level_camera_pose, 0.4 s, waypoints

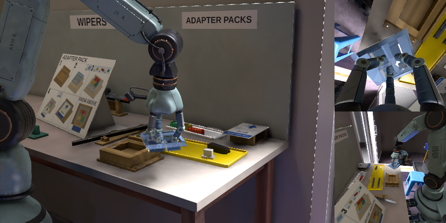R -20 321 984, -6 98 16, 67 -8 74, 16, tips 0 -14 146, 17 9 147, -13 7 146. Base. Camera 414, -1 24 97, 100 3 0
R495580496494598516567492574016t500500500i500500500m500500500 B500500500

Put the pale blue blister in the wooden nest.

R481580511501598521594492533002t500503499i493495497m504500499
